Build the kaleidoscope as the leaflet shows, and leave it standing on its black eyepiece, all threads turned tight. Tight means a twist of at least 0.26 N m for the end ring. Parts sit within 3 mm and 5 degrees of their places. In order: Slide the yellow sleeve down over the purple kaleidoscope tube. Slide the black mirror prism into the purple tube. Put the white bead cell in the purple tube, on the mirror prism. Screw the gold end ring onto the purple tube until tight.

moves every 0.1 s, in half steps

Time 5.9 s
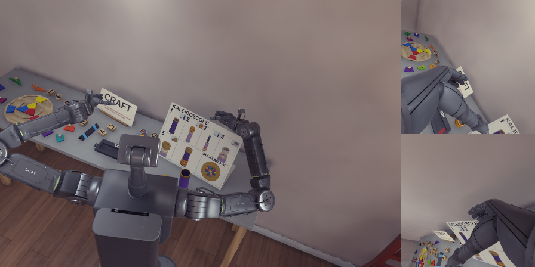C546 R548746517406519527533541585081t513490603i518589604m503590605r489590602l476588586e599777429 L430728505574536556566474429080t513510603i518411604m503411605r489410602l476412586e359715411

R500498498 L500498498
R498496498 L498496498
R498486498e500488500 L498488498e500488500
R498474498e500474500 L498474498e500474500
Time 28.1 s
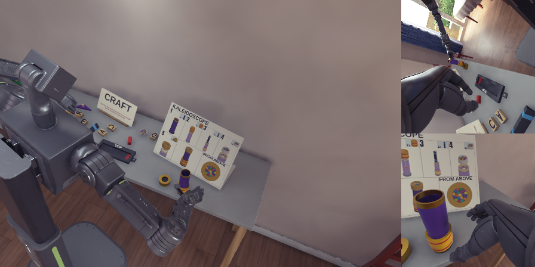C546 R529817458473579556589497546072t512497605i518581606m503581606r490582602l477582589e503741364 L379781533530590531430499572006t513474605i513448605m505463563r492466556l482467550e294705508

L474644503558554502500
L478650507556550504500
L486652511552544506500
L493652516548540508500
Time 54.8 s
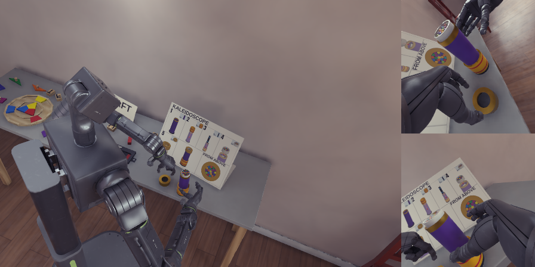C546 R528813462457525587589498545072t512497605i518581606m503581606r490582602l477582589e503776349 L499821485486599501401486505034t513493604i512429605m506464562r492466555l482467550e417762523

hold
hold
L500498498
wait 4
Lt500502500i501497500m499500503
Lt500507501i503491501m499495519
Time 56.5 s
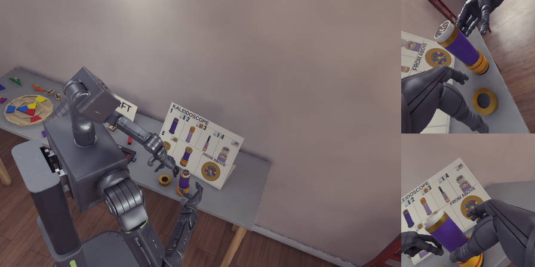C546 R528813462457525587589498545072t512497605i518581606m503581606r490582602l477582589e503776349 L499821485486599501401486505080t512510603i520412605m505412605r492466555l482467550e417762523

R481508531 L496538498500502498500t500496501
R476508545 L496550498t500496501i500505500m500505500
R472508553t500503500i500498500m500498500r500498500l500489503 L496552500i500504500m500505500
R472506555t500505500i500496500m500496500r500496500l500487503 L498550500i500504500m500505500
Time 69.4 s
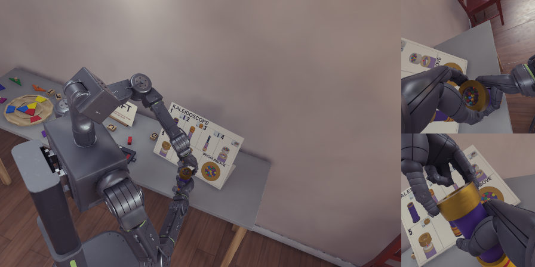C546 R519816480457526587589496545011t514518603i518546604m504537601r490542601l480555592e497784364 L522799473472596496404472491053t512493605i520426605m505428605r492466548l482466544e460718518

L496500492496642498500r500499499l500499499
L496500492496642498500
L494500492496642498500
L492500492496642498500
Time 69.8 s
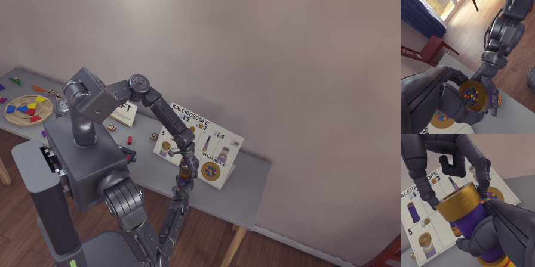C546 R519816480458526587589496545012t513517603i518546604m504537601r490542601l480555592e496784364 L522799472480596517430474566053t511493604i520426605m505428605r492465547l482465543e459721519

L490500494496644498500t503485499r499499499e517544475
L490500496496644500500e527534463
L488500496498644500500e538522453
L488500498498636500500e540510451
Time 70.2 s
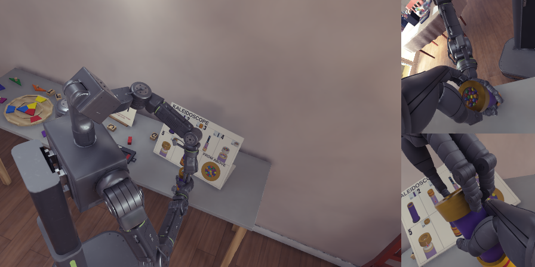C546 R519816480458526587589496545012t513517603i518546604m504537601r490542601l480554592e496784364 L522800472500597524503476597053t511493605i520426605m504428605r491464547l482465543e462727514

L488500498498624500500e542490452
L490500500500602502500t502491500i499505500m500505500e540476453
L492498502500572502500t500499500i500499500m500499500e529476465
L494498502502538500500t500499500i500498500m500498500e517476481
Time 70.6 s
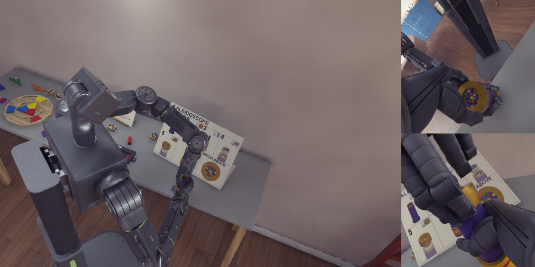C546 R519816480458526587589496545012t513517603i518546604m504537601r490542601l480554592e496784364 L521800472515597518560477576055t511495604i520427605m504429605r491464547l482465543e468725507

Rt501522495i499493497r501496499l486495499 L496498502502506500500t501500500i500497500m500497500
L498498500502474502500t501500500i500497500m500498500e500484502
L500498498502440502500t501501500i500497500m500497500
L502498498502408502500t502504500i500496500m501495500r500500501l500500501
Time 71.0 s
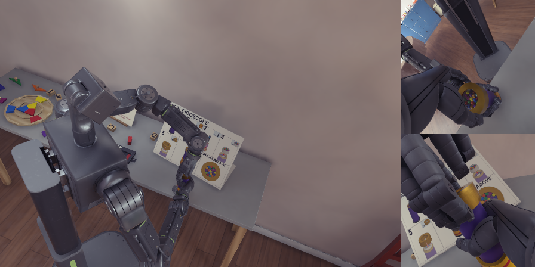C546 R519816480458526587589496545011t514518603i517544603m504537601r491542601l480554592e497784364 L521800472513597520554476581061t510498604i520423605m504425605r491464547l482465543e469722507

L502498500502380502500t503504500r500502505l501502505
L504498502502364502500i500499500r500501504l500501504
L504498502500356502500t501501500l501502503
L504498502500356502500t500499500r501502503l501501502e473476535
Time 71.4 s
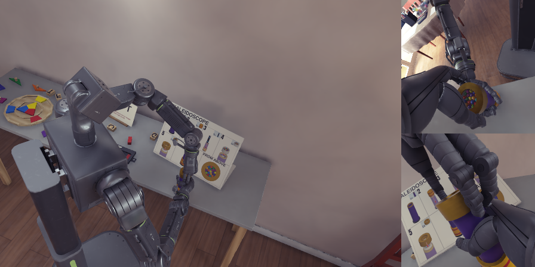C546 R519816480457526587589496545011t514518603i517545603m504537601r491542601l480554592e497784364 L522800472494597525484474595067t513501604i520421605m505421605r491465551l482467547e464719514

L502498502500356502500r501502503l501501503e471486533
L502498504502354500500l500500502e483486519
L502498504500354500500e485500515
L502498504500354500500r500499501l500500501
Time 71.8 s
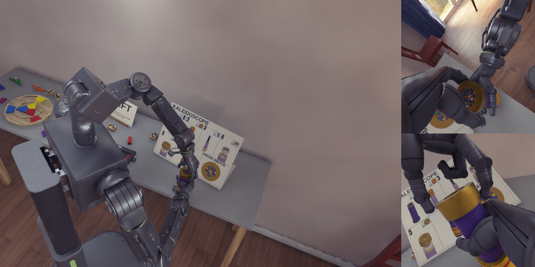C546 R519816480457526587589496545011t514518603i517545603m504537601r491542601l480554592e497784364 L522799473476596513418473550066t513500604i520421605m505421605r492467554l482467549e460716518

L502500504500352500500
L500498506502352500500e515504485
L498498506504352500500r499500501
L496498506504354502500e529510467
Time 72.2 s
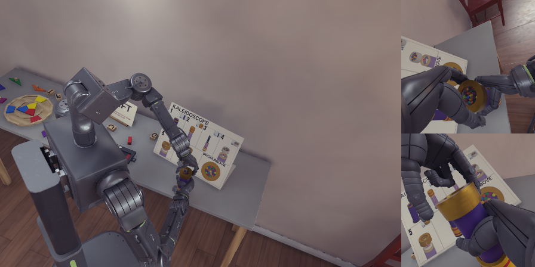C546 R519816480457526587589496545011t514518603i517545603m504537601r491542601l480554592e497784364 L522799473474596490409472470066t513500604i520421605m505421605r492466555l482468550e461717517

L494500504504354502500e536508457
Re500500502 L494500504502354502500e544488448
Rt499521496r500495498 L492500502504354502500e550470436
L492500502504358504500e546470436
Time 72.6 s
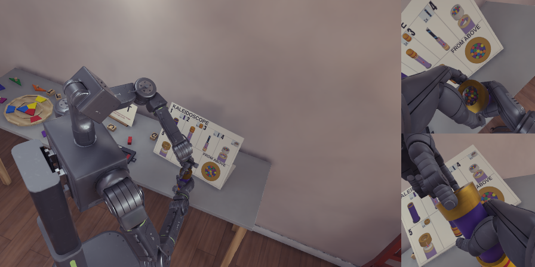C546 R519816480457526587589496545011t514518603i517545603m504537601r491542601l480554592e497784364 L521800473490596474464472411066t513500604i520421605m505421605r491467555l482467550e468716509

L492498500504372504500
L494498498502394504500t500494500i500505500m500505500
L494500498502426502500i500510500m500510500e513514478
L496500500500456502500t500494500i500505500m500505500
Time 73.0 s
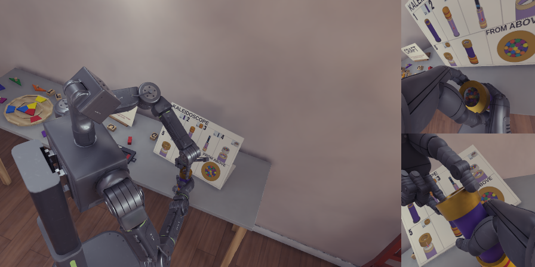C546 R519816480457525587589496545011t514517603i517545603m504537601r490542601l480554592e497784364 L521799473506596473528473408058t513497604i520426605m505426605r491467555l482467550e472716502

L496498500500480500500t500499500i501500500m500505500
L498498500t501494500i500501500m500501499
Lt502488500i499505500m500504499r500499498l500499498
Lt502482499i499508500m500507499r500500497l501500498
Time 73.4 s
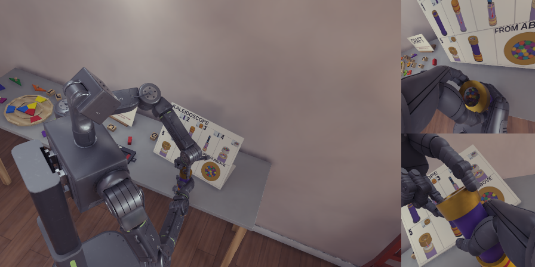C546 R519816480457526587589496545011t514517603i517545603m504537601r490542601l480553592e497784364 L521799473508596474536473411055t512495604i520427605m505428605r491467555l482467550e472716502

Lt502484499l501500498
Rt499522495r501494497 Lt501484499i499510500m500508499r500500498l501500498
Lr500500498
L498500502m500508499r500500498l500500498
Rr500495498 Lr500500498l500500498
hold
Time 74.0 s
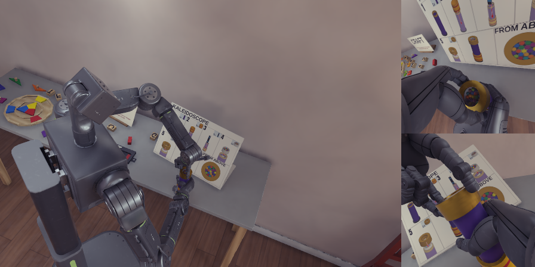C546 R519816480457526587589496545011t514517603i517545603m504537601r490542601l480554592e497784364 L521799473508596474536473411053t512494604i520428606m505429605r492467550l482467545e472716502

Lt501483499i499508500r500499498l500499498
hold
Rr501494497
Lr500499498l500499499
L498500502500508500500
L498500502500520500500
L500500502498548500500
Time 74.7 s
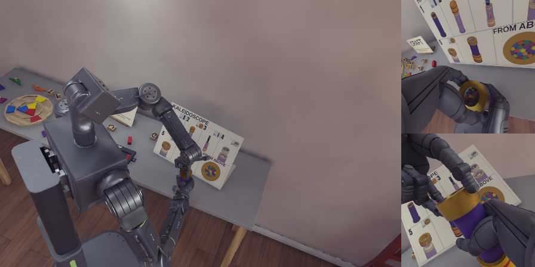C546 R519816480457526587589496545011t514517603i517545603m504537601r490542601l480554592e497784364 L521799473507596474532474409053t513494604i520428606m505429605r492465547l482465543e472716502

L502500500498578498500e491476514
L504500500498608498500
L504500500498628498500
L504500498496640498500e466500551
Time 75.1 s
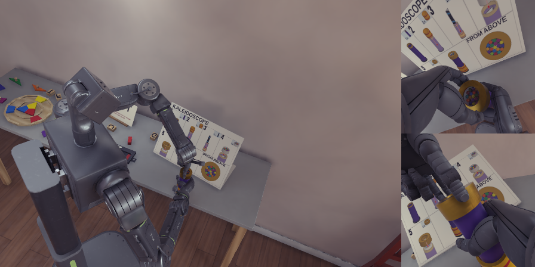C546 R519816480457526587589496545011t514517603i517545603m504537601r490542601l480553592e497784364 L521800473493596474478473406053t513494604i520427606m505429605r492465547l482465543e470712505

L504500496496644498500e452534564
L502500496496646498500e445550568
L502500496496644496500
L500500494496646496500t500485499i500510500m500509499r500499500
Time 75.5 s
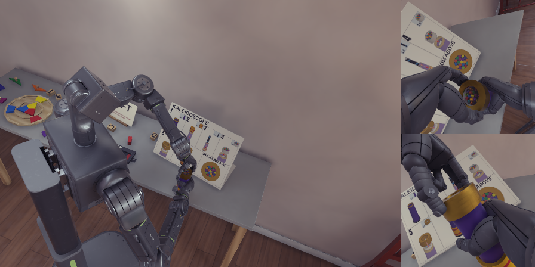C546 R519816480457525587589496545011t514517603i517545603m504537601r490542601l480553592e497783364 L522799473475596487415472456053t513493605i520426606m505428605r492465547l482465543e462717515

L500502492496646496500
L498500490496646498500
L496500492496644498500
L496500492496644498500
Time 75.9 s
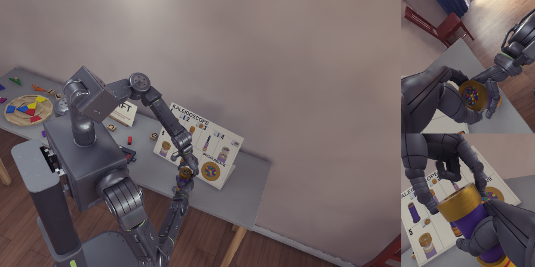C546 R519816480458525587589495545011t513517603i517544603m504537601r490542601l480554592e496784364 L522800473474596509411473537053t511492605i520426606m504427606r492464547l482465543e459718519

L494500494496646498500
L492500494496646498500t503486499i500511499
L490500494496646500500e521542471
L488500494496646500500e534530459
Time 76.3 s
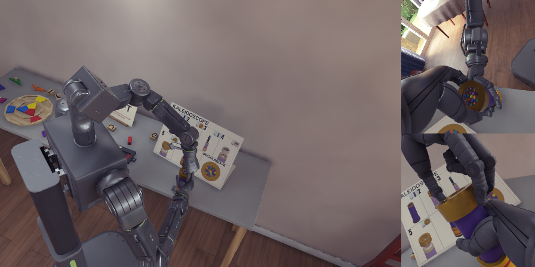C546 R519816480458526587589495545011t513517603i517544603m504537601r490542601l480554592e496784364 L522800473492597524470475592053t511493605i520426605m504428605r492464547l482465543e460726517

L488500496498646500500e540514451
L488500498498634500500e542510450
L490500500500618500500t503487499i500507500m501507499e538490453
L490500500500588502500t501495500i500503500m500503500e531478461
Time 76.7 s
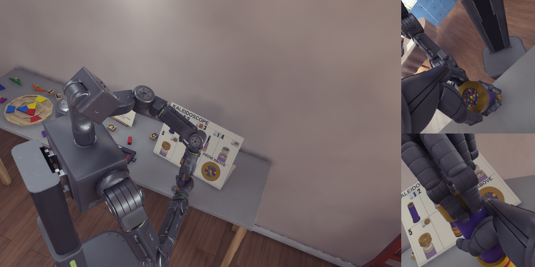C546 R519816480458526587589495545011t513517603i517544603m504537601r490542601l480554592e496784364 L522800472512597521545476586053t511494604i520427605m504429605r492464547l482465543e466727509

L492500500502558502500t500499500i500499500m500499500e527472469
L496498500502522502500t500500501i500498500m500498500e515478483
L496498500502492502500t501500500i500497500m500497500
L498498500500456502500t501500500i500497500m500497500
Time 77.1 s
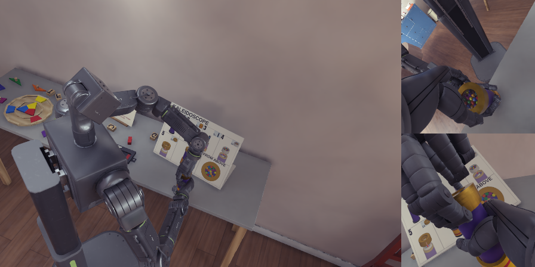C546 R519816480458526587589496545011t513517603i517544603m504537601r490542601l480553592e496784364 L521800472516597518563476574058t510497605i520426605m504427605r492464547l482465543e469723506

L500498500502424502500t501503500i500495500m500494500r500500501l500500501
L502498500502392502500t502504500
L504498500502372502500t502503500m501497500r500502505l501502504e472484541
L506498500500360502500t502501500r500501503l500501503
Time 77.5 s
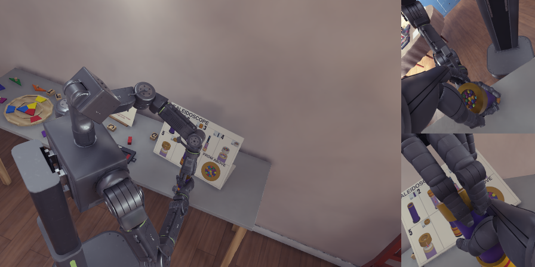C546 R519816480457526587589496545011t513517603i517545603m504537601r490542601l480553592e497784364 L521800472502597525515475596067t512501604i520421605m504421605r492465549l482466545e465722511

L506498502500356502500
L504500502500354502500r500500502l500500501e475472531
L502500504502354502500l500500501e477478525
L502498504500354500500e481486519
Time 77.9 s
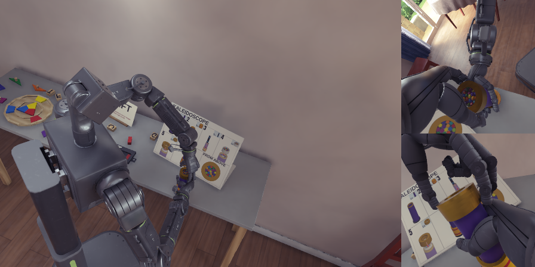C546 R519816480457526587589496545011t513517603i517545603m504537601r490542601l480553592e497784364 L522800473481596519438473574067t513501604i520421605m505421605r492466553l482467547e461717517

L502498504500354500500r500500502l500500501
L500498504500354500500r500500503l501501503e496510504
L500498504502352502500l501501502
L500498506502352500500
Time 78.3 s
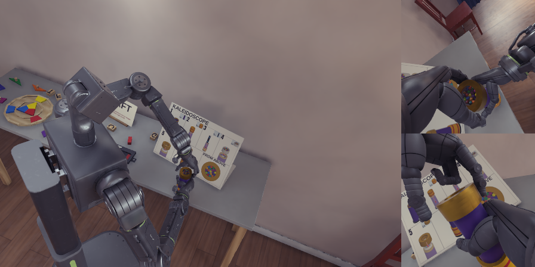C546 R519816480457526587589496545011t513517603i517545603m504537601r490542601l480553592e497784364 L521800473472596498404472501067t513501604i520421605m505421605r492466555l482467550e460717518

L498498506504352500500e523518475
L496500506504354502500e531512463
L494500504504354504500e540490453
L492500502502354504500e552464436
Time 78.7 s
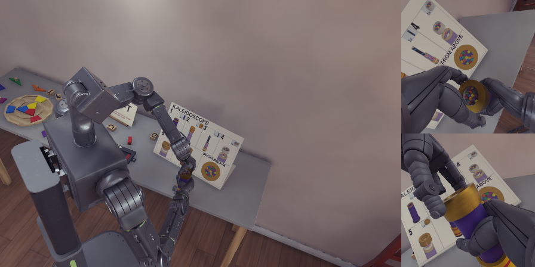C546 R519816480457526587589496545011t513517603i517545603m504537601r490542601l479553592e497784364 L521800473482596478438471427067t513501604i520421605m505421605r492466556l482467550e464719513

Re500502502 L492500502504354502500e553454430
L494496502504364502500e542472442
L494498500504380504500t500498500i500504500m500502500
L494498500502412504500t500492500i500506500m500508500
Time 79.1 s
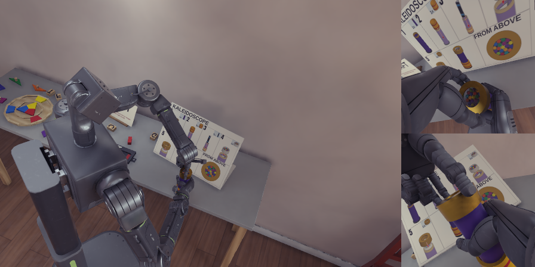C546 R519816480457525587589496545011t513517603i517545603m504537601r490542601l480553592e497784364 L521800473502596472511472405066t513501604i520421605m505421605r492466556l482467550e471714504

L494500500502442502500t500489500i500506500m500507500
L496498500502470500500t500498500i500506500
Lt500499500i500501500m500501500
L498500500500496500500t501494500i500503500m500502499r500500499
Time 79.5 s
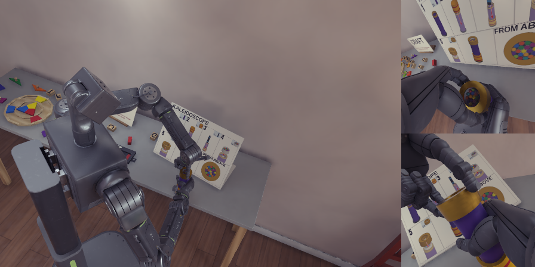C546 R519816480457526587589496545011t513517603i517545603m504537601r490542601l480553592e497784364 L521799473508596475535473410056t512497604i520427605m505428605r492466556l482467550e472716502

L498500500t502486500i499505500m500505499r500500497l500500498e502494496
Lt502482499i499507500m500507499l501500498
Lt502484499l501500498
Lt502483499i499509500m500507499r500500498l501500498
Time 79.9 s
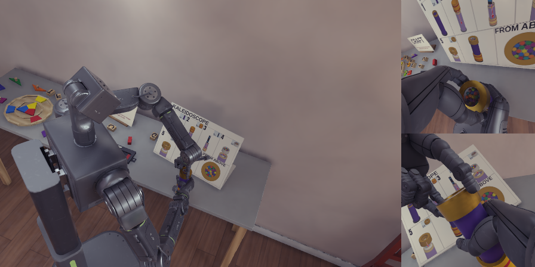C546 R519816480457526587589496545011t513517603i517545603m504537601r490542601l479553592e497783364 L521800473508596475536473411053t512494604i520428605m505429605r492466553l483467547e473715501

Lr500500498
L500500502500508500500r500500498l500500498
L500500502498522500500r500500498l500500498e496504508
L500500502498548500500
L502500502498576498500t501483499r500500498l500499498e491484516
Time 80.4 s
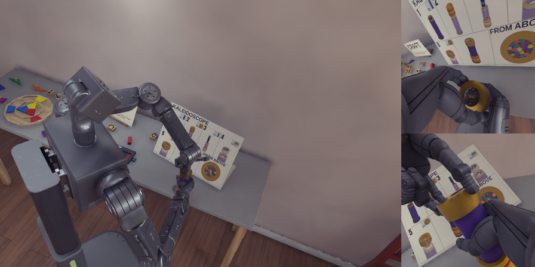C546 R519816480457526587589496545011t514517603i517545603m504537601r490542601l479553592e497783364 L521800473505596473525473407053t513495605i520428605m505430605r492466550l483467545e472715502

L504500502498606498500
L504500500498628498500
L504500498496640498500t500483499i500509500r499499498l500499499e468496547
Re502508496 L504500496496646498500e454530562
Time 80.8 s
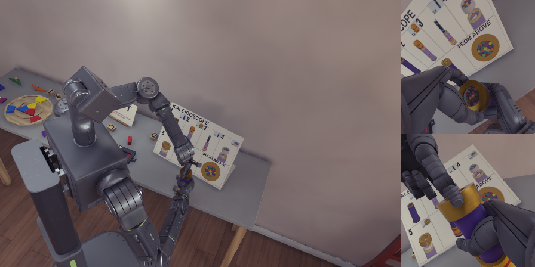C546 R519816480457525587589496545011t514517603i517545603m504537601r490542601l480553592e497783364 L521800473487596475460472413053t513494605i520427605m505430605r492466548l482466544e469712507

L502500496496646498500e445550568
L502500494496646496500
L500502494496644496500
L500502492496646496500t501486499i499511500m500509499r500499499l500499500
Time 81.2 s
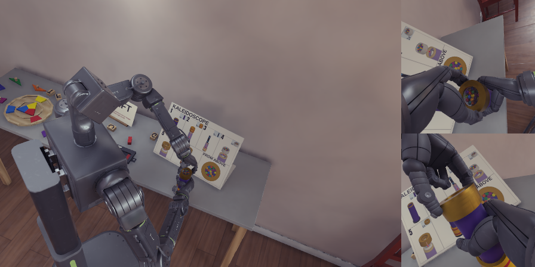C546 R519816480457526587589496545011t513517603i517545603m504537601r490541601l480553592e497784364 L522800473473596492407472475052t511493605i520426605m505428605r491465547l482466543e461718517

L498500492498646498500e490498512
L498500492498646498500e496510504
L496500492496644498500e500528498
L494500492496644498500
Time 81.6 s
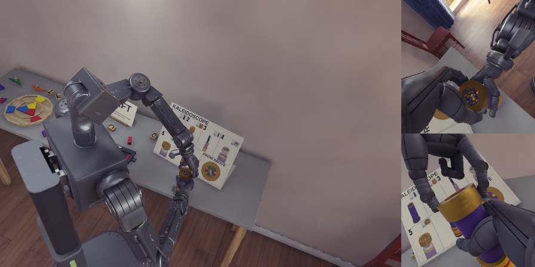C546 R519816480458526587589495545011t513517603i517544603m504537601r490542601l480553592e496784364 L522800473477596514421473555053t511493605i520426605m504428605r491464547l482465543e459719518

L490500494496646500500
L488500494496646500500
L488502496496646500500e529538461
L488502496496646500500t503486499r500499500e536518453
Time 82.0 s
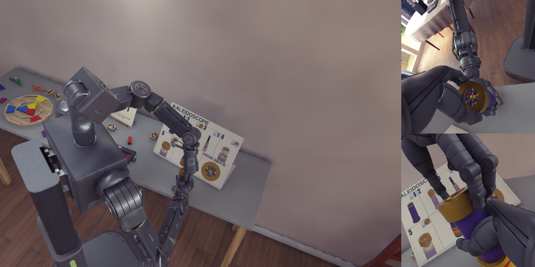C546 R519816480458526587589495545011t513517603i517544603m504537601r490542601l480553592e496784364 L522800472497597524490475596053t510493605i519427605m504428605r491464547l482465543e461727515

Ri500493498r501496498l487495499 L488500498498636500500e542506450
L490500500500618502500t503488499i500509499m501507499e538488451
L492500502502588502500t501495500i500503500m500502500e534478459
L494500502502558502500t500499500i500499500m500499500r500501500e525472469
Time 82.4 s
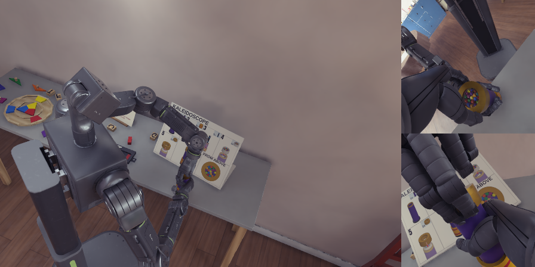C546 R519816480458526587589495545012t513517603i517545603m504537601r491541601l480553592e496784364 L522800472514597518557477579054t510495604i519428605m504429605r491464547l482465543e468726507

Rr500497499 L496498502502522500500t500500501i500497500m500498500
L496498500502492502500t500501500i500497500m500497500
L498498500502456502500t500501500i500497500m500497500
L500500498502424502500t501503500i500495500m500494500l500500501
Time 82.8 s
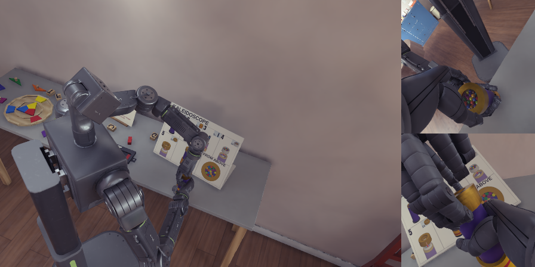C546 R519816480458526587589496545011t513517603i517545603m504537601r490542601l480553592e497784364 L521800472514597519558476578059t510497604i519424605m504426605r492465547l482465543e469724507

L502500498502392502500t502504500i500497500m501495500r500502502l500502502
R498508498498500504500 L504498500502372502500t502502500r500501505l501503503e468478543
L504498502502360502500t502501500l500501503
L504498502500356502500r500500503l500500502
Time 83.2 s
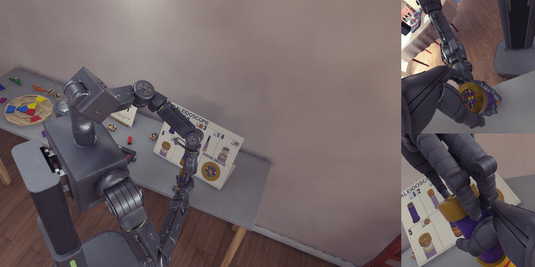C546 R519816480457526587589496545011t514517603i517545603m504537601r490542601l480553592e497784364 L522800472497597525495474597066t512500605i519421605m505421605r492466551l482467546e464721513

L504500502500354502500r500500502l500500501e475472531
L504498504500354500500l500500501e479482525
Re502500500 L502498504500354500500r500500502l500500501e483486519
L502498504500354500500l501500501
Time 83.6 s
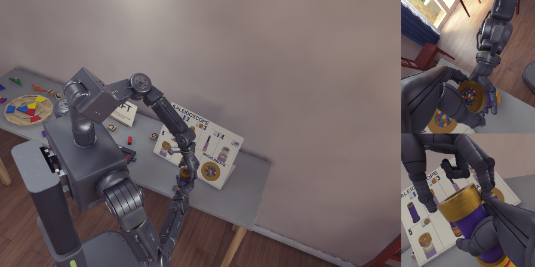C546 R519816480457526587589496545011t514517603i517545603m504537601r490542601l480553592e497784364 L522800473477596515424473559067t512501605i519421605m505421605r492466553l481467547e460716518

L500498504500354502500r500500502l501500501e498508502
L500498506502352502500l500500501
L500498506502352500500l500500501
L500498506504352500500l500500501
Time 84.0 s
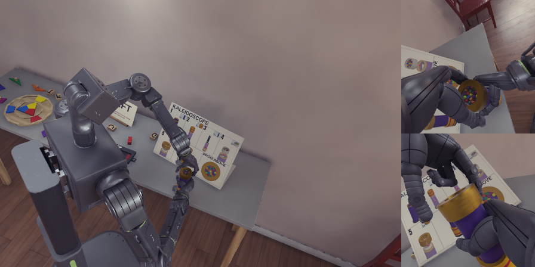C546 R519816480457526587589496545011t514517603i517545603m504537601r490542601l480553592e498784364 L522800473473596492406472480067t512501605i519421605m505421605r492466555l482467549e460718517

L496500504504352502500e529516465
L494500504504354502500l500500501e540490453
L492500502504354504500e550462438
L492500502504356504500e555454430
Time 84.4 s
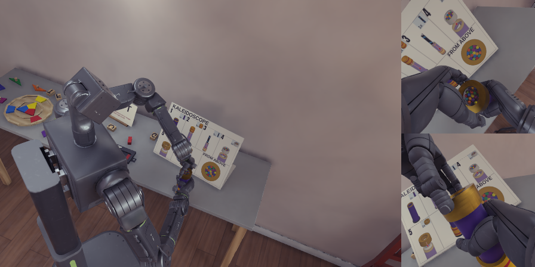C546 R519816480457526587589496545011t514517603i517545603m504537601r490542601l480553592e497784364 L521800473487596475455471415067t512501605i519421605m505421605r492466555l482467550e466718511

L494498502504364502500e542474440
Rm499500500r501496498 L494498500504380502500t500498500i500503500m500502500
L494498500502410502500t500493500i500508500m500508500
L494498500500442502500t500490500i500505500m500505500e509512486
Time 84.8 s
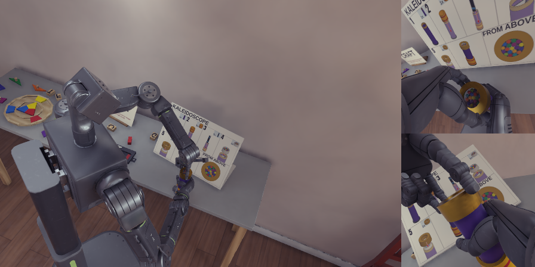C546 R519816480457526587589496545012t514517603i517545603m504537601r491542601l480553592e497784364 L521800473505596473524473407062t512499605i519424605m505424605r492466555l482467550e472715503

Rr500497499 L496500500500470502500t500501500i500505500m500505500
L498500500t501500500i500501500m501500500
Lt502494500i500504500m500503500
R496508498 Lt502486500i500506500m500505499r500500498l501500498
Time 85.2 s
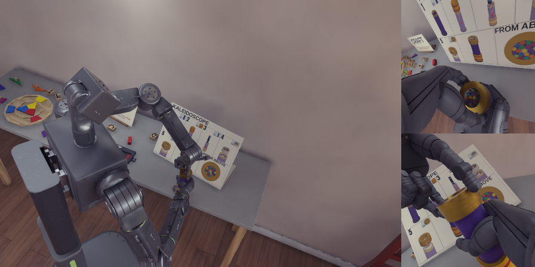C546 R519816480457526587589496545012t514517603i517545603m503537601r491542601l480553592e497784364 L521800473508596474536473411057t512497604i520427605m505428605r492466555l482467550e472716502

Rm501499499 Lt501483500i500508500m500507499
Lr500500497
L500500502500508500500t501484499i499510499m500507499l501500498
L500500502500520498500r500500498
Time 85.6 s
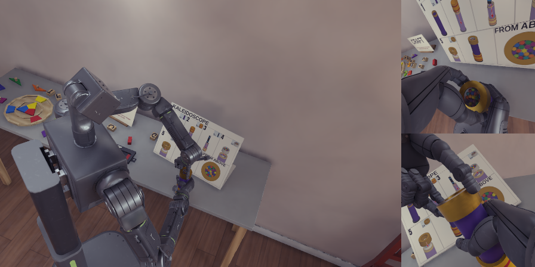C546 R519816480457526586589496545011t514517603i517545603m504537600r491542601l480553592e498784364 L521800473507596474535473410053t512495605i520428605m505430605r492466552l483467548e472716502

L500500502500546498500t502484499r500500498l500500498
L502500500498572498500i500509500r500500498l500500498e494482512
Rm500498499 L504500500498600498500
L504500500498620498500r500500498l500500498
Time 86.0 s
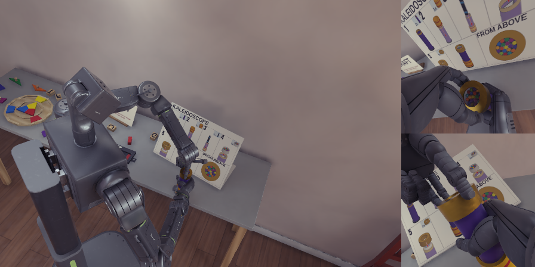C546 R519816480457526586589496545011t514517603i517545603m504537600r491542601l480553592e498783364 L521800473498596473500473404053t512495605i520428605m505430605r492466550l482467545e471713503

L504500500496632498500e472496543
L504500498496636498500e462516557
L502500496496636498500t501485499i499510499r500499499l500499499e452542562
L502500494498636496500e452542556
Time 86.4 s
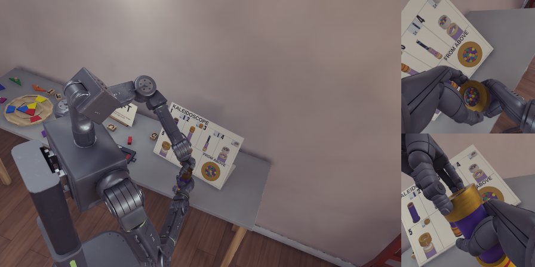C546 R519816480457526587589496545011t514517603i517545603m504536600r491542601l480553592e497784364 L522800473480596480431471433053t512494605i520427605m505430605r492466549l482467544e465715512

Re498500504 L502500494498636496500
L500500492498636498500
L498500492496636498500i499512500r499499499l500499499
L498498492496636498500e492502510
